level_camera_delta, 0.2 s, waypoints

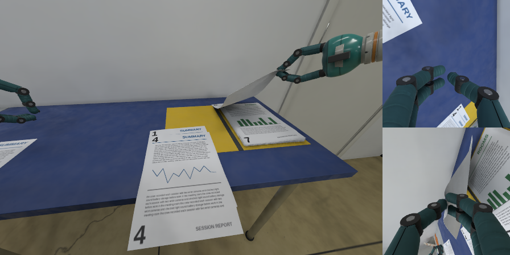R 289 82 427, -57 41 71, 27 91 -31, 0, tips 0 -6 147, 12 7 148, -12 6 148. L -451 169 313, 19 86 47, 30 -50 81, 3, tips 0 11 145, 12 -10 147, -12 -10 147. Base. Head 0 35. Camera 1036, 0 57 82, 100 0 0

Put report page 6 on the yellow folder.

R524539474494500495500t500507497i500496498m500494497 L500500500500500500501t500500500i500500500m500500500 B500500500
